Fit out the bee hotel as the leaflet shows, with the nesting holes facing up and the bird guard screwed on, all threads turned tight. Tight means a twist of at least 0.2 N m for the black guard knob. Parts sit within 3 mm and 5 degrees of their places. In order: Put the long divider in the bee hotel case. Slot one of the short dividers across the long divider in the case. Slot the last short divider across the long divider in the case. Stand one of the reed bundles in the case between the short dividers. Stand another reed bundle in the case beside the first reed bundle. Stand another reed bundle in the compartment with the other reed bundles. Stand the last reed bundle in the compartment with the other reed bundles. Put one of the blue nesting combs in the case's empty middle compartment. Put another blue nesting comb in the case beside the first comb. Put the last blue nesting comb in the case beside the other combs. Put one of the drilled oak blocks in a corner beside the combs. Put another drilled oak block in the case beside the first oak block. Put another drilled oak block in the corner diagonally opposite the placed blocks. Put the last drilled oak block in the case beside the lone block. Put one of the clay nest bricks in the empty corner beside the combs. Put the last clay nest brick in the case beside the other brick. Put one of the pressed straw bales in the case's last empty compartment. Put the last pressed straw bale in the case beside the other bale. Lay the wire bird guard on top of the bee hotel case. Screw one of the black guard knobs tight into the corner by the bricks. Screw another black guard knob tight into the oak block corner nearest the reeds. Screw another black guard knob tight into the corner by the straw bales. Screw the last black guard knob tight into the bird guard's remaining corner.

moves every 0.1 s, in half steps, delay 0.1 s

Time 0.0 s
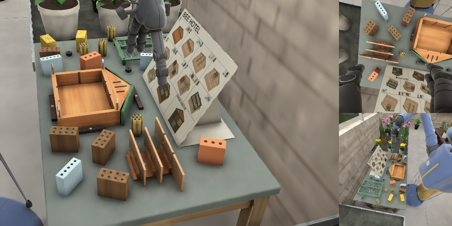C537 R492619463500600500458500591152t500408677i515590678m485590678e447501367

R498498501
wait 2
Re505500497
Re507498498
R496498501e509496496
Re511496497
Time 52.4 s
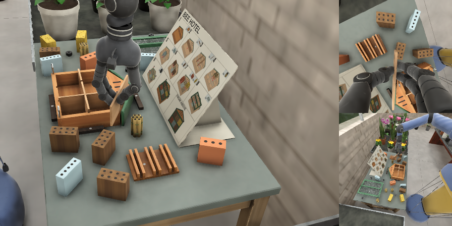C537 R471641458494600500402495521000t500488676i515510678m485510678e408522380

R433498588500550502500
R435498588501548504500e528492527
R435498588501548504500
R435496588500548502500
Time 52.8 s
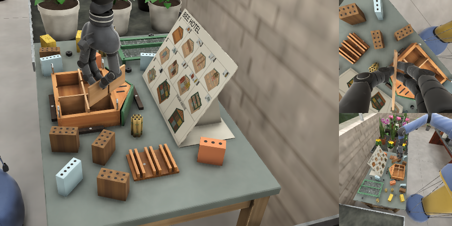C537 R457641477494600502416494554000t500488676i515510678m485510678e414521385

R433498588500548502500
R433500588500548502500
R435502588500546502500
R437506585500542502500
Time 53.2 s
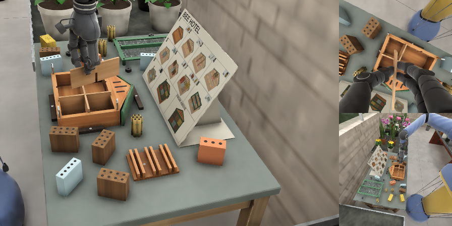C537 R444641495495600503441494581000t500488676i515510678m485510678e422521393

R438512581500536502500
R447522569502528502500
R460532552502518502500
R477534527500510500500
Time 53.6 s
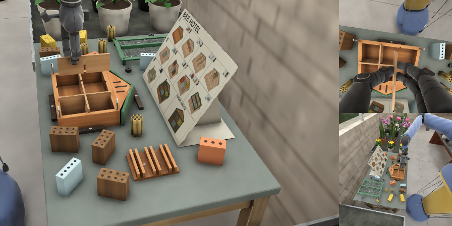C537 R431645512495600505465494593000t500488676i515510678m485510678e432523406

R490530510
R494516501e502492502
Re500484498
R498496502502500500500
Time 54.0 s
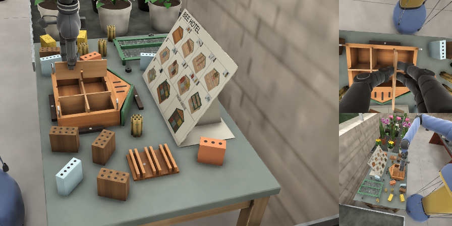C537 R428651516495600505469494595000t500488676i515510678m485510678e436525411

hold
hold
R498500500500500502500
R498502498
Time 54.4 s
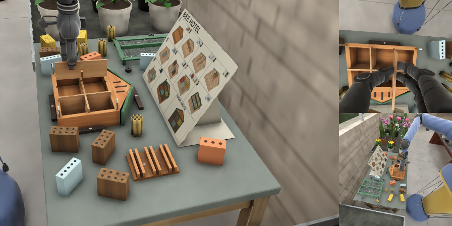C537 R429651516495600506469493595000t500488676i515510678m485510678e436524411

R498502498498500502500
R496502499499500504500
R496504501
R496508501
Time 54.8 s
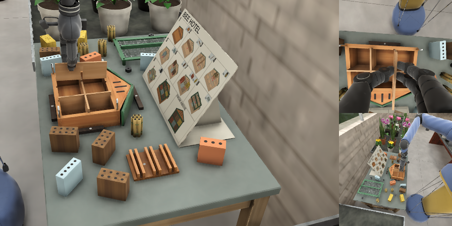C537 R428652516492600505470493595000t500488676i515510678m485510678e436525411

R496508501
R496508501
R496508501
R496508501
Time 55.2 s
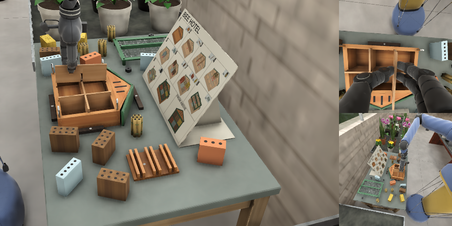C537 R428655516492600505470492595000t500488676i515510678m485510678e436526412

R496508501
R498506500
R500502500
R500502502
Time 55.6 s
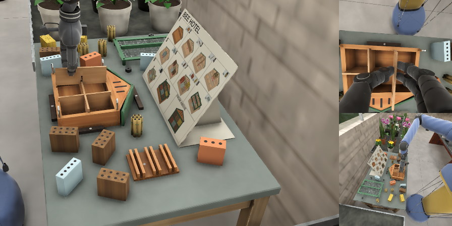C537 R428657516492600505470492595000t500488676i515510678m485510678e437527412

R500504502500500498500
R498506502
R494508501501500496500
R494508499503500493500
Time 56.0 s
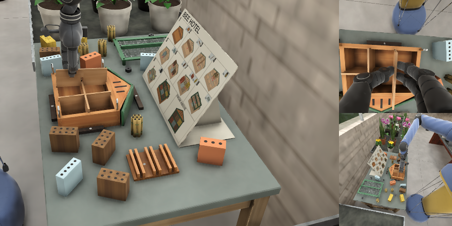C537 R429658516492600505469493595000t500488676i515510678m485510678e437528413

R494508499503500493500
R494508499503500493500
R494508499
R494508501501500496500
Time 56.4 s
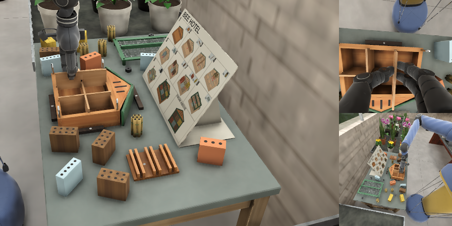C537 R428661515497600507469492595000t500488676i515510678m485510678e436530411

R496508501
R496508501
R496508501t500524488m500480490
R496508501
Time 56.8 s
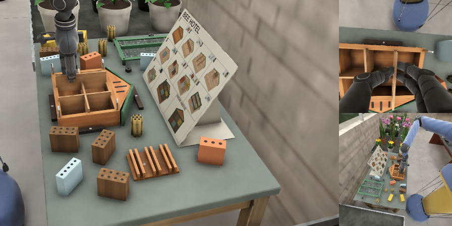C537 R427663515498600507469492595000t500488676i515510678m485510678e436531411

R498508500e500498498
R498508500
R498508502
R496510501
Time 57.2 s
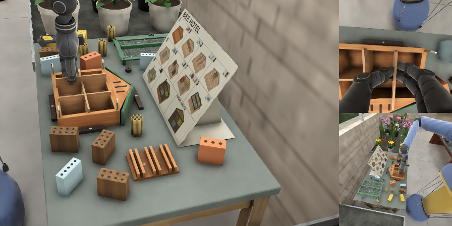C537 R427666515498600507469492595000t500488676i515510678m485510678e436531412

R496510501
R498508500
R498508500
R496508501
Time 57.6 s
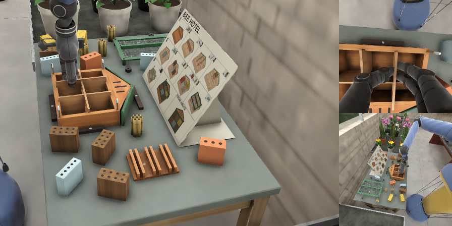C537 R427668515498600507469493595000t500488676i515510678m485510678e437533413

hold
hold
hold
R498498502t500514494i500489495m500489495
Rt500501500i500499500m500499500
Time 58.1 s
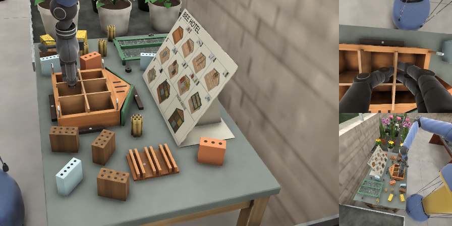C537 R427670515498600507469492595000t500488676i515510678m485510678e437533413

Rt500499500i500501500m500501500
Rt500498500i500502500m500502500
Rt500497499i500503499m500503499
R496494501t500496499i500506499m500506499
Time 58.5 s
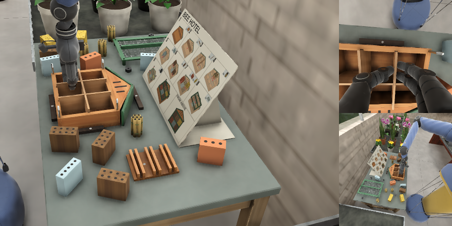C537 R427670515498600507469492595005t500485677i515512678m485512678e437533413

R496486501t500495500i500505500m500505500
R496478501t500498501
R496466501
R496458501
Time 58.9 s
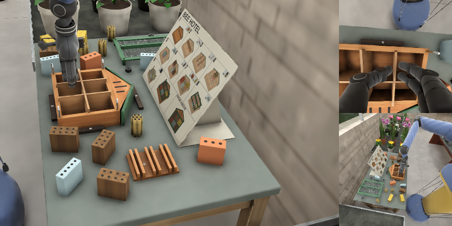C537 R427667515499600508469492595014t500481676i515517678m485517678e436532412

R498456502
R498462502
R498476500
hold
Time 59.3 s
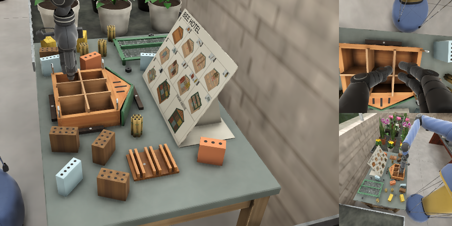C537 R427659515499600508469492595013t500481677i515517678m485517678e435529410

hold
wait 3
R496498501
hold
hold
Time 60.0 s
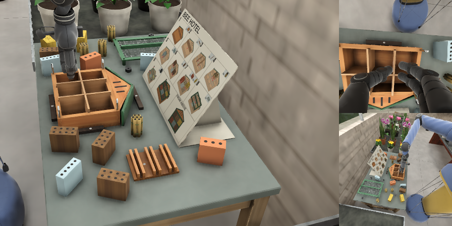C537 R427659515499600507469492595013t500481677i515517678m485517678e435529410

hold
Rt500496501i500504501m500504501
Rt500479506i500521506m500521506
Rt500452507i500541506m500544506
Rt500443501i500556502m500557502
Rt500448494i500553495m500548496
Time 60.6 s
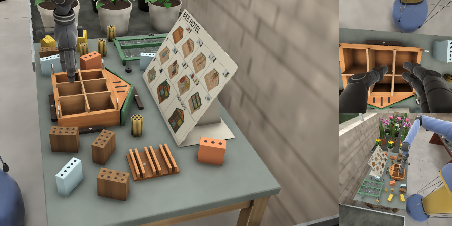C537 R427659515499600507469492595053t500461683i515536683m485537684e435529410

Rt500471493i500536493m500534493
Rt500484495
Rt500493498m500509497
hold
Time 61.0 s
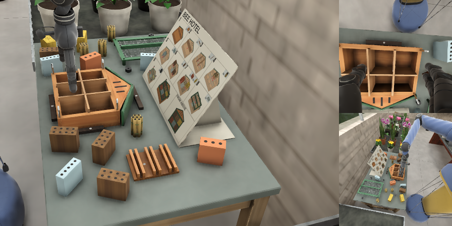C537 R427659515499600507469492595152t500411678i515588679m485587679e435529410

R496494511t500508500i500492500m500492500
R496490529500498500500t500513500i500488500m500489500e516494525
R496490546500494500500i500489500m500489500e526492545
R496494558498490500500t500509499i500490499m500490499
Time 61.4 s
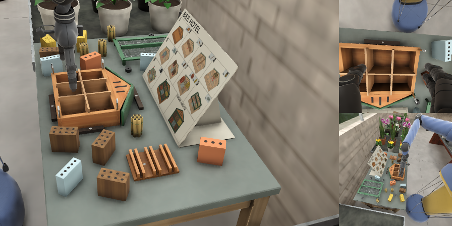C537 R427658518498600508469492595145t500415678i515582679m485582679e437528413

R497496562498486500500t500507499i500489499m500490499
R497498562498480498500t500507500i500489500m500490500
R495500560500476498500t500507500i500488500m500489500
R495500562500472498500t500507500i500487500m500488500
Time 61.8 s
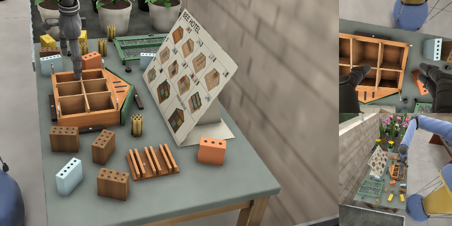C537 R427658530498600506459494591121t500425677i515568678m485570678e445528428

R497502560498468498500t500508500i500488500m500489500e529498569
R497502562498464498500t500508500i500488500m500488500e527496578
R497502564498462498500t500509500i500488498m500488500e525498570
R495502562498460498500t500509500i500488494m500488497e521504569
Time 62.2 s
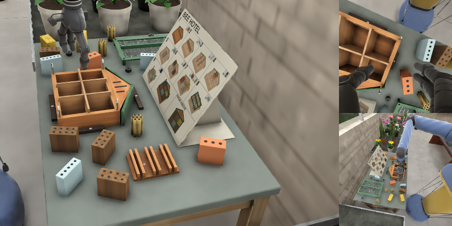C537 R427658544497600504438495578099t500434677i515554678m485556678e452527445

R495500560500460498500t500509500i500488488m500488491e517496570
R495502560500462498500t500509500i500487485m500487485e514498575
R497502562499462496500t500509500i500496493m500489486
R497504560499464496500t500511493i500497494m500497493
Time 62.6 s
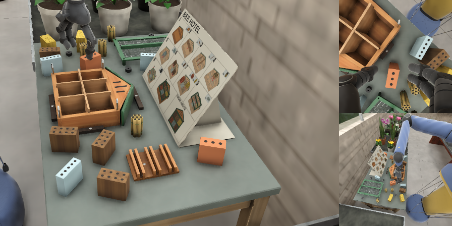C537 R426660557497600502418497557071t500445677i515537667m485539670e456527462

R495504562500468498500t500512489i500499497m500498496
R495504562500472498500t500512485i500498497
R497504560500476498500t500510493i500498498m500498498
R495506560500480498500t500508501i500494497m500494497e507502568
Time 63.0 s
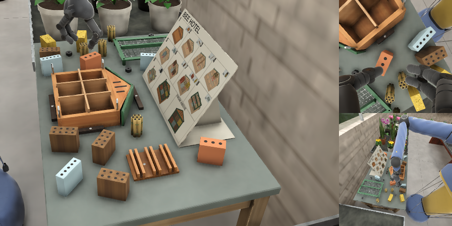C537 R426661570499600501406499535051t500460666i515534661m485534661e459528477

R497510560500486498500t500498502i500500499m500500499
R497512562500490498500t500500494i500501500m500501500
R498518547500494498500t500501495i500499500m500499500
R497524525t500499497i500501501m500501501
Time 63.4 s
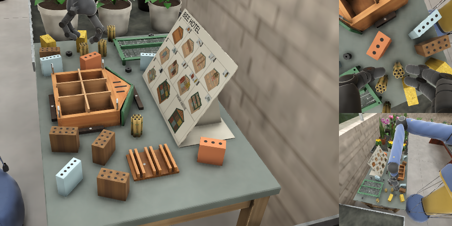C537 R425664583500600499403500524045t500464664i515532659m485532659e459529492

R498520509t500500499i500499500m500499500
R497508503502500500500t500500498i500502501m500502501
hold
Rt500500499
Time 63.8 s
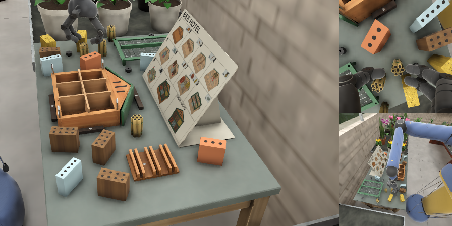C537 R425668586500600500403500523044t500465660i515532659m485532660e459532496

hold
R497500503
R494504501
R492508502
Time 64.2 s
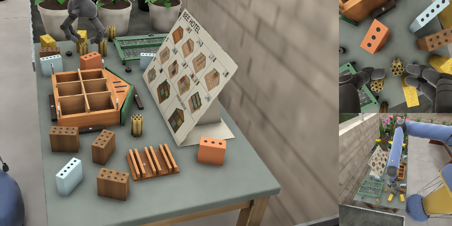C537 R425668587500600500403500523045t500465659i515533660m485533660e459532496

R490508502
R492510502502502500500
R496512501
R498510500500500500500
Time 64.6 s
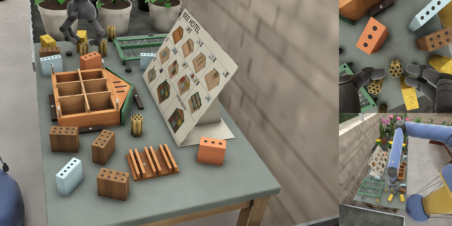C537 R424670587500600500403500523045t500465659i515533660m485533660e458534496

hold
hold
hold
Rt500503500i500495500m500495500
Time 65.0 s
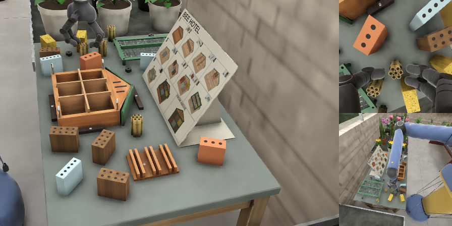C537 R424672587500600500403500523045t500465659i515533660m485533660e458535496

R496498501
Rt500506500i500495500m500495500
Rt500505500i500495500m500495500
Rt500504500i500495500m500495500
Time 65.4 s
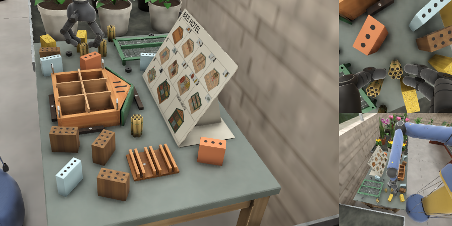C537 R424672587500600500403500523036t500470659i515528660m485528660e458535496

Rt500503500i500495500m500495500
Rt500503500i500495500m500495500
Rt500503500i500495500m500495500
Rt500498500i500495500m500499500
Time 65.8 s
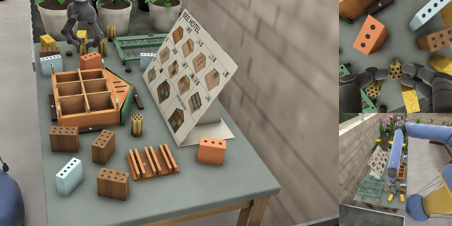C537 R424672587500600500403500523027t500473659i515522660m485523660e458535496

Rt500504498i500497499m500496498
Rt500510495i500493496m500492496
Rt500512494i500493496m500491496
Rt500512495i500490496m500490496
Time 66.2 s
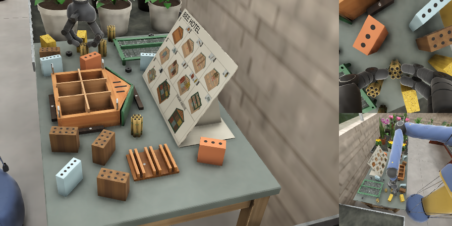C537 R424672587500600500403500523026t500474658i515521660m485522660e458535496

Rt500512495
R496490501
R496472501t500514494i500489495m500488495
R498448498500498500500t500512495i500490495m500489495
R502424491500494500500
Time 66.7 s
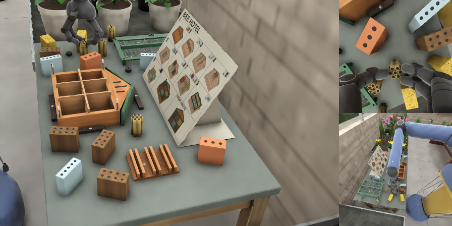C537 R423668587500600501403500523025t500474659i515521661m485522661e458534496

R507414474500488500500t500512494i500489494e503440458
R516422451500482500500t500514493i500488493m500487494
R524440431500476500500t500516492i500486493m500486493
R531468416498468500500i500486492
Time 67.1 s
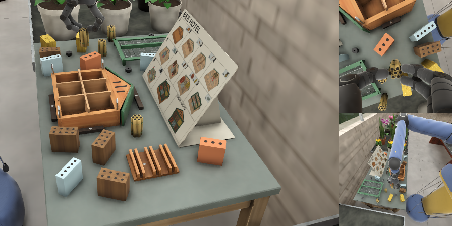C537 R427652579500600501401500512025t500474659i515521661m485522661e459522487

R533488407498462500500e491480400
R533496407500458500500e486484397
R533496407500456500500e481486396
R533498405498454500500e478492398
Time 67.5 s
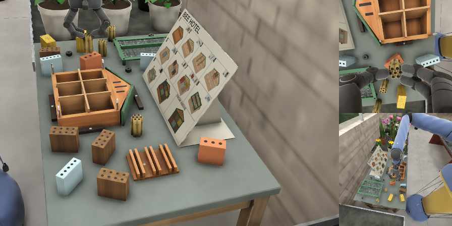C537 R435649559500600501401500483025t500474659i515521661m485522661e457517465

R533496405500456500500e472492398
R533498405500460500500e469494392
R533498407500464500500e465498395
R535496406500468498500e461500404
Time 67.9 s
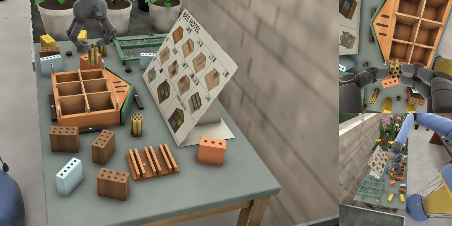C537 R443649538500600501412500453025t500474659i515521661m485522661e451515443

R530500414500476498500e460504410
R526498423500484500500e463502422
R520502442500490500500
R509514467e485516468
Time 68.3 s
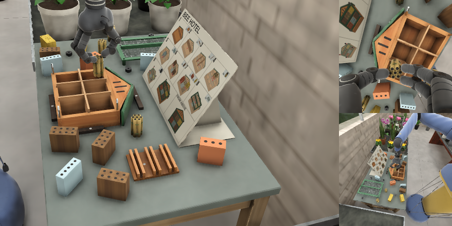C537 R450649520500600502421501439025t500474659i515521661m485522661e443514424

R503516485t500514493i500488493m500487494e493524485
R501506496498500498500t500512494i500489494m500489495e496518489
Re496510493
hold
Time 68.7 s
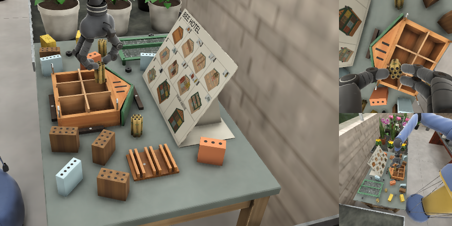C537 R451652517500600501422501438025t500474659i515521661m485521661e441517419

hold
R498496502
R498500502
R498502502502498498500
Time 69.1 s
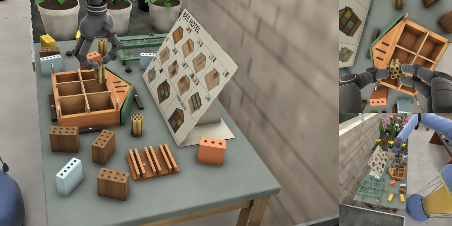C537 R451652517500600501422501438025t500474659i515521661m485521661e441518419

R498506500
R498508498
R496508501
R497508503
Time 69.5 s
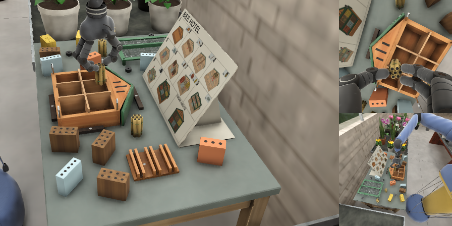C537 R451654517501600502422502437025t500474659i515521661m485521661e441519419

R497508503
R497508503
R497508503
R498508500
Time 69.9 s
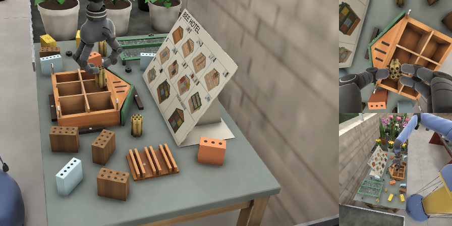C537 R451657517501600502422502437025t500474659i515521661m485521661e441520420

R498508500
R498508500
R498508500
R498508500
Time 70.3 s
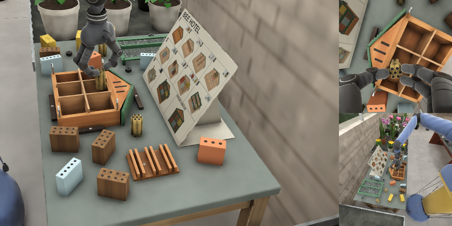C537 R452659517501600502422502437025t500474659i515521661m485521661e441521420

R498508502
R498508502
R498508500
R498508500
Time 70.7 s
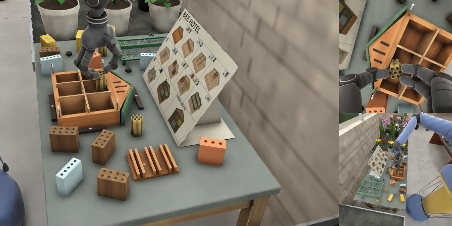C537 R452662517501600502422502437025t500474659i515521661m485521661e442522421

R498508500
R498508500
R496510501
R496510501
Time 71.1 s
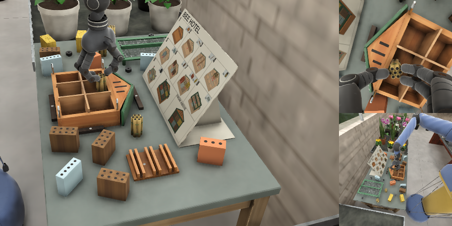C537 R452664517501600502422502437025t500474659i515521661m485521661e442524422

R498508500
R498506500
R496508501
R496508501
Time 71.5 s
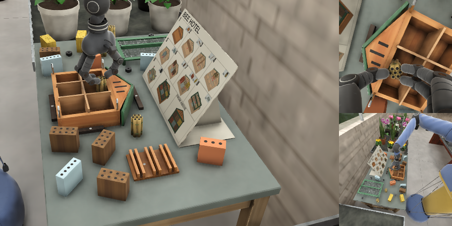C537 R452667517501600502422502437025t500474659i515521661m485521661e442525422

R498508500
R498508500
R498506500e494526489
Re493524485
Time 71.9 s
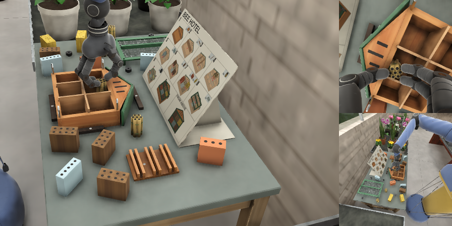C537 R452669517501600502422502437025t500474659i515521661m485521661e443526423

hold
hold
hold
R496498501t500509496i500491495m500492496
R498500500t500503499i500497499m500497499
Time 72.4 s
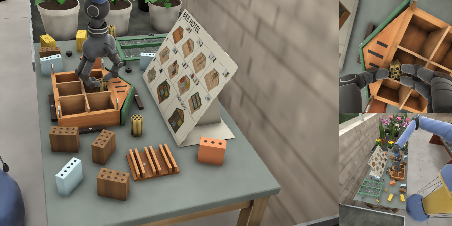C537 R452669517501600502422502437025t500474659i515521661m485521661e442529421

Rt500499500i500501500m500501500
Rt500498500i500502500m500502500
R496496501t500496500i500504500m500504500
R496490501t500495500i500505500m500505500
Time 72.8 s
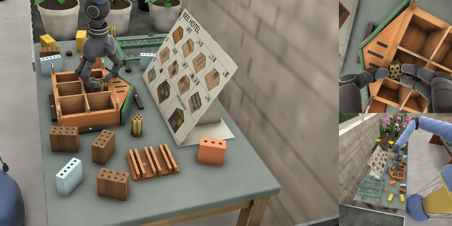C537 R452670517501600502422502437028t500473659i515522661m485523661e442529421

R502474498t500491500i500511500m500511500
R508456488t500494500m500509499
R526450462500502500500i500506499
R546456437t500500499
